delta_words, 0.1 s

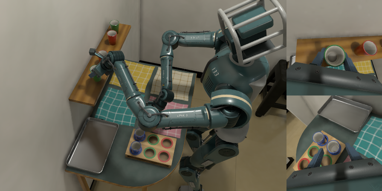R 22 1167 738, -55 77 -32, -51 -1 86, 70. L -215 912 875, -55 76 35, 53 0 85, 54. Base. Camera 2064, 2 78 62, 100 -2 0

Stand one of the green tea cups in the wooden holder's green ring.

R right 4 up 12 away 24 cw 1 L right 21 near 19 tipaway 0 close 3 B500500500
